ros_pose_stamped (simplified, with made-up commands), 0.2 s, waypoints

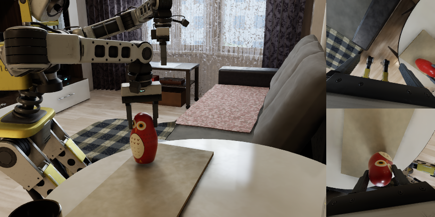R 410 -282 141, 0 0 -100, -99 -15 0, 62. L 472 40 278, 0 0 -100, 0 -100 0, 110. Base. Camera 490 -1098 458, -2 95 -31, 100 1 -3
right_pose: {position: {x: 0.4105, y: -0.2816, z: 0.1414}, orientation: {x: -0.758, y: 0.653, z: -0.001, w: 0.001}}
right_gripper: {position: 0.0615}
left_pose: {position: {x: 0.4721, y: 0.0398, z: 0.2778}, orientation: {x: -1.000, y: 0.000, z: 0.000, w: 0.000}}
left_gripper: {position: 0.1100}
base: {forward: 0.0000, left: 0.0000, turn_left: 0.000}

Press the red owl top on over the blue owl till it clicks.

right_pose: {position: {x: 0.4105, y: -0.2816, z: 0.1333}, orientation: {x: -0.758, y: 0.653, z: -0.001, w: 0.002}}
right_gripper: {position: 0.0520}
left_pose: {position: {x: 0.4720, y: 0.0400, z: 0.2777}, orientation: {x: -1.000, y: 0.000, z: 0.000, w: 0.000}}
